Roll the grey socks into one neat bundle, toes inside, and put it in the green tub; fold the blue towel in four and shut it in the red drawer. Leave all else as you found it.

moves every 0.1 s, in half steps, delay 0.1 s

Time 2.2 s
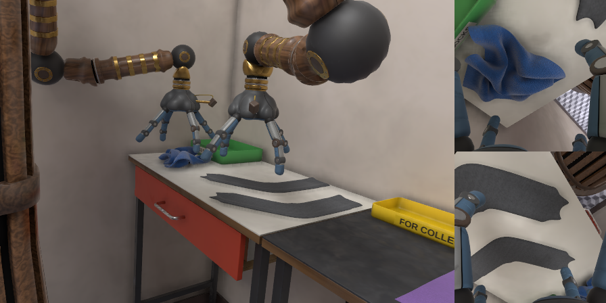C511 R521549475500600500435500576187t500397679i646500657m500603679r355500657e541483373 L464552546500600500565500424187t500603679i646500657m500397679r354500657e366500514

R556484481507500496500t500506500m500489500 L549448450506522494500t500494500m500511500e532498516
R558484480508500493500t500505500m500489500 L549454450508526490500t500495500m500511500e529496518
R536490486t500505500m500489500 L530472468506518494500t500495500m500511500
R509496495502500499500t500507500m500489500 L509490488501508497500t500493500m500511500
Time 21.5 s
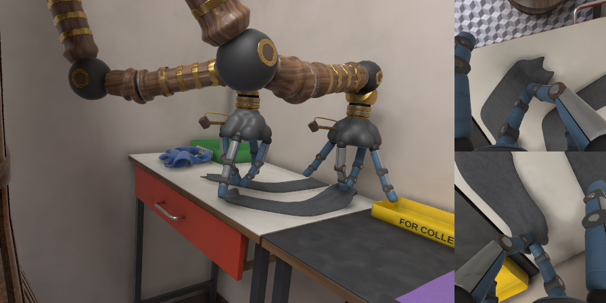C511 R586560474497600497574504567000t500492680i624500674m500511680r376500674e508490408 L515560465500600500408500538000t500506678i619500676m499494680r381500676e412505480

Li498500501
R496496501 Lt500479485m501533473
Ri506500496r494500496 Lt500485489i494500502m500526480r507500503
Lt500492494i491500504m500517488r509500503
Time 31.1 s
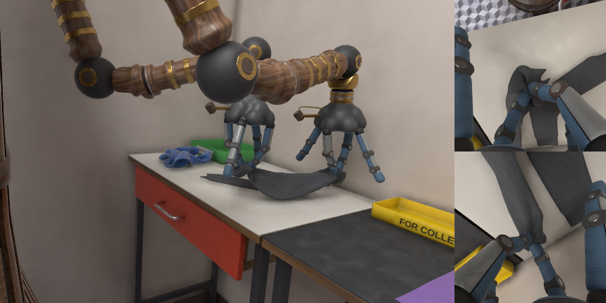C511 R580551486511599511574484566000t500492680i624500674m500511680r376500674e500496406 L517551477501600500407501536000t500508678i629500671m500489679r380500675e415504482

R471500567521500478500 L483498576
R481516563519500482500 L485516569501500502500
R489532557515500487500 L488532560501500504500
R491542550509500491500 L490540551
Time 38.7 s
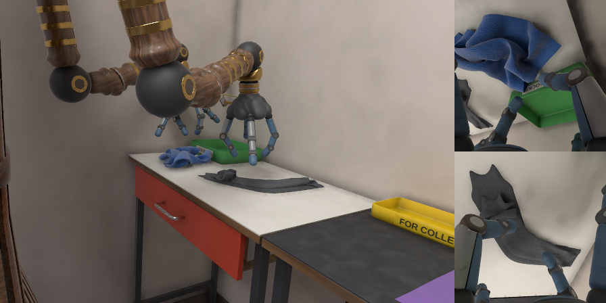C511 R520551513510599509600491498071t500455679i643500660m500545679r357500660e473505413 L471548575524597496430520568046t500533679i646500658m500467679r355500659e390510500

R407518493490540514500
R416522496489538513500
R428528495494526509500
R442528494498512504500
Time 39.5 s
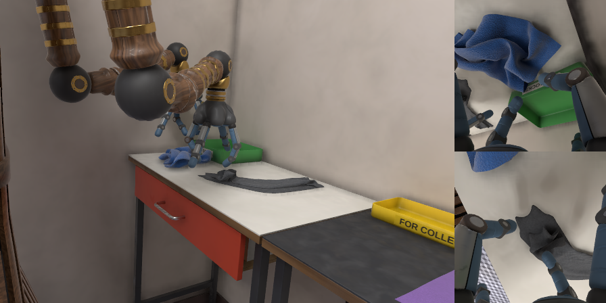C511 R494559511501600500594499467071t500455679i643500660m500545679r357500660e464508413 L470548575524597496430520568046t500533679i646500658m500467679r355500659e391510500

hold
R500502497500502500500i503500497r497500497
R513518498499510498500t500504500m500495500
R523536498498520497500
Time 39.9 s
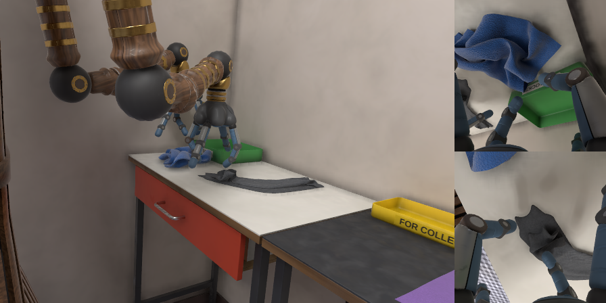C511 R495560511501600500594499466070t500455679i643500660m500545679r357500660e464508413 L471548575524597496430520568046t500533679i646500658m500467679r355500659e391510500

R525540497498522494500t500504500m500495500
R523536498499520496500t500504500m500495500
R515528497500512497500t500504500m500495500
R508522497t500504500m500495500
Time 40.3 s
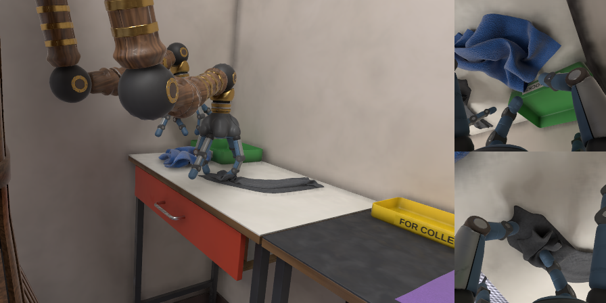C511 R500568511503600498587496451058t500461679i642500661m500538679r358500661e465507414 L471548575524597496430520568046t500533679i646500658m500467679r355500659e391510500

Rt500504500m500496500
R500512497t500503501m501497501
Rt500503501m501497501
Rt500499500m501500500
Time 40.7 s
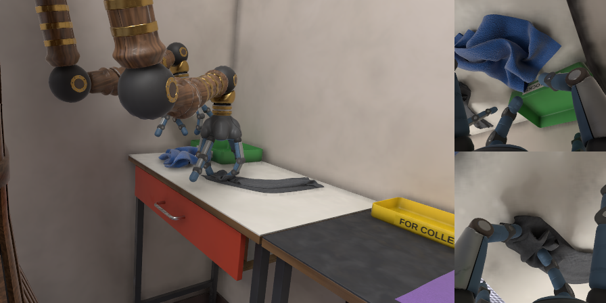C511 R501569511504600498587495451046t500468678i642500661m499533678r358500661e465507414 L470548575524597496430520568046t500533679i646500658m500467679r355500659e391510500

Rt500506498i501500499m501489496r499500499
Rt500502501i504500496m501498501r496500497
R497510495t500500502i504500496m501500502
Rt500499503m500502504
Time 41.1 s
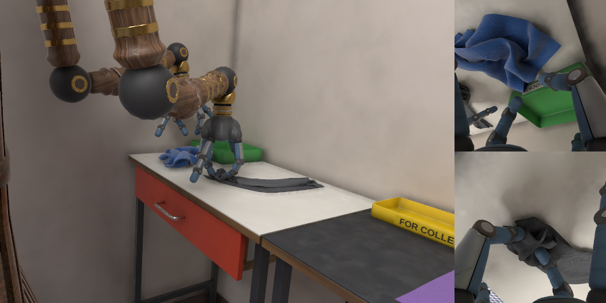C511 R501570511504600498587496451033t500473676i641500662m500526676r357500660e465507414 L471548575524597496430520568046t500533679i646500658m500467679r355500659e391510500

Rt500500503m500501503
Rm500500502
Rt500502502m500499502
Rt500503501m500498501
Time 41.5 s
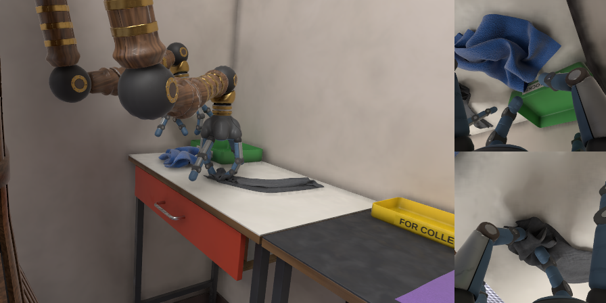C511 R501569511504600499587496451031t500475678i641500662m500526677r354500658e465507414 L470548575524597496430520568046t500533679i646500658m500467679r355500659e391510500

Rt500503501
Rt500503501m500503502
Rt500503501
Rt500502501m500505502
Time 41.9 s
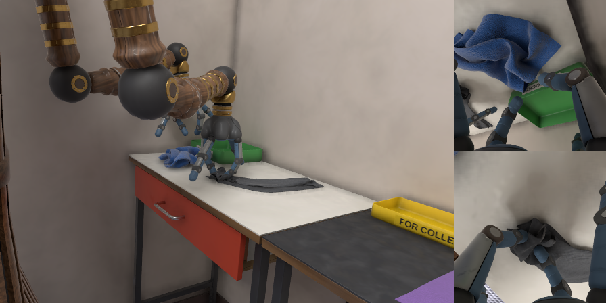C511 R501569511504600498587495451021t500482678i641500662m500523677r354500658e465507414 L471548575524597496430520568046t500533679i646500658m500467679r355500659e391510500

Rt500503501
Rt500503501
Rt500502501
Rt500502501
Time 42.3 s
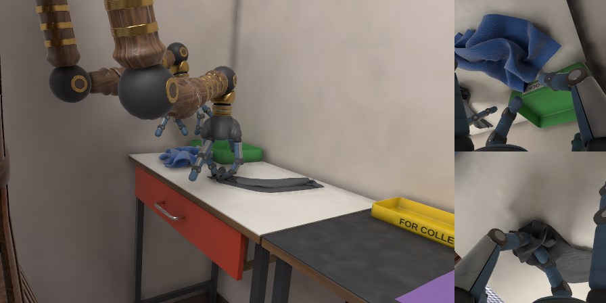C511 R501569511504600498587495451016t500488678i641500662m500524677r354500658e465507414 L470548575524597496430520568046t500533679i646500658m500467679r355500659e391510500

Rt500502501
Rt500502501
Rt500502501
Rt500502501
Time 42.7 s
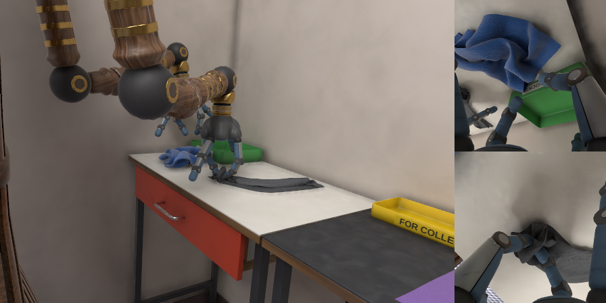C511 R501569511505600498587495451012t500492678i641500662m500524677r354500658e465507414 L470548575524597496430520568046t500533679i646500658m500467679r355500659e391510500

Rt500502501
Rt500503501
Rt500503502
Rt500505500i504500496m500496499r501500501
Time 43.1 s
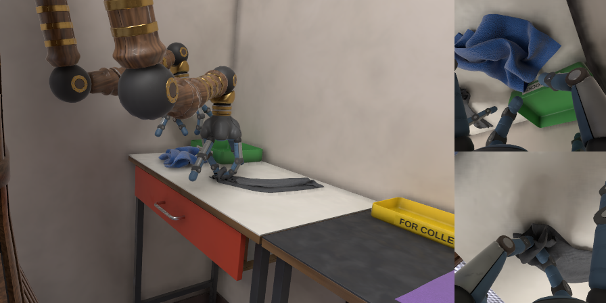C511 R501569511505600498587495451007t500497678i641500662m500524677r354500658e465507414 L470548575524597496430520568046t500533679i646500658m500467679r355500659e391510500

Rt500511492i501500499m500483492r506500505
Rt500517485i497500502m500472484r507500506
Rt500518485i494500504m500471483r508500506
Ri494500504r508500506
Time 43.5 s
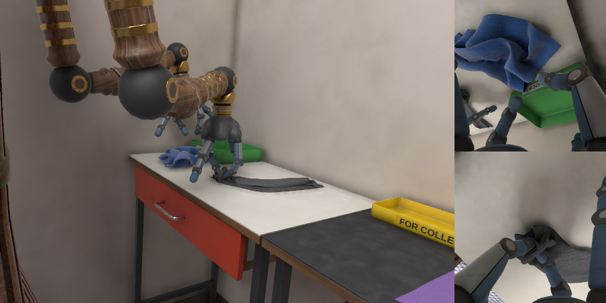C511 R501570511505600498587495451002t500499677i636500666m500521675r359500662e465507414 L471548575524597496430520568046t500533679i646500658m500467679r355500659e391510500

Ri497500502r508500506
R498500494i499500500r508500505
R501484494r508500505
R509468491501498504500r508500505e514498500
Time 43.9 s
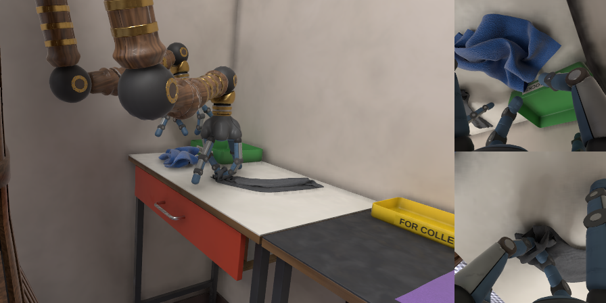C511 R501569511504600498587495451002t500499677i626500673m500521676r369500669e465507414 L471548575524597496430520568046t500533679i646500658m500467679r355500659e391510500

R521460488505496511500t500519486r508500505e518498494
R532462482510494517500r509500505e520496493
R539468479509490520500
R546478475509490520500i506500496
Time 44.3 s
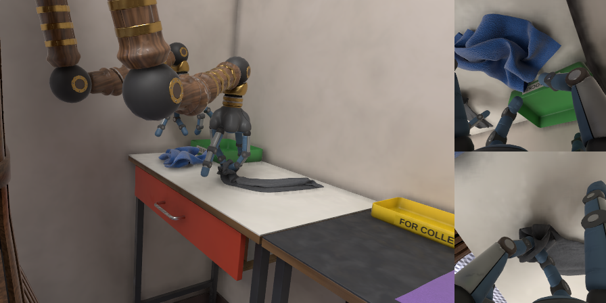C511 R506561509495600503589505455002t500499677i623500675m499520676r379500675e467507412 L471547575524597496430520568046t500533679i646500658m500467679r355500659e391510500

R549492475508490519500r503500501
R549502475508490519500r503500501
R545512478507490517500r503500501
R539520479506492515500i505500497
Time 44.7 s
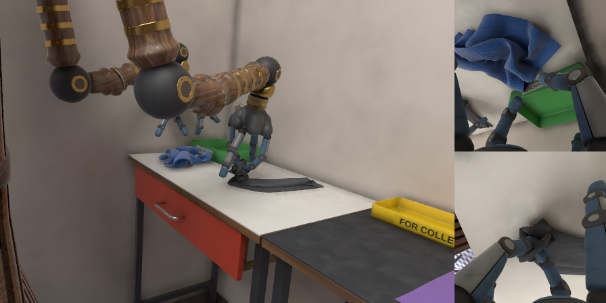C511 R516560504481598508590521463002t500499677i624500674m499520675r383500677e472506411 L471548575524597496430520568046t500533679i646500658m500467679r355500659e390510500

R532524482505494514500
R522520487505496511500
R510510493
hold
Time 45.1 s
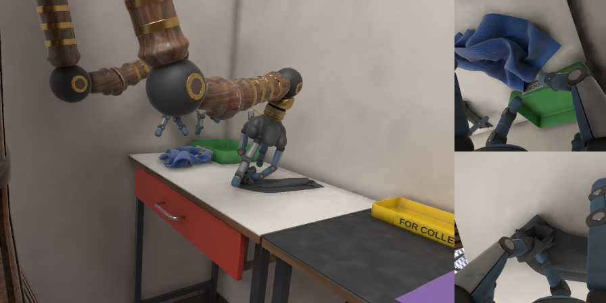C511 R522565501471595511589531468002t500499677i628500671m499520675r384500677e478504412 L471548575524597496429520568046t500533679i646500658m500467679r355500659e390510500

hold
hold
hold
hold
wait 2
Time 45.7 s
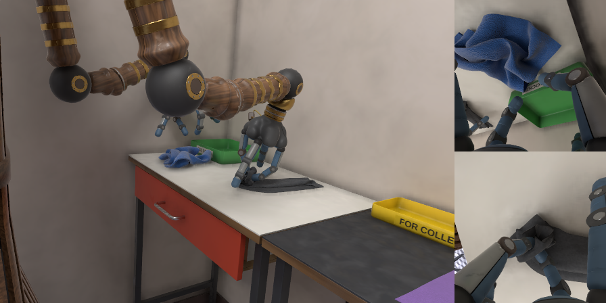C511 R522565501471595511590531468002t500499677i629500671m499520675r384500677e478504412 L471548575524597496430520568046t500533679i646500658m500467679r355500659e390510500

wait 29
R497498500
R494496499t500509491i503500498m501482489r494500497
R493496500t500484500i510500493m501503498r481500490
R491496501t500465502m501522503r479500488
R493494500t500464503i514500488m501528505r484500490
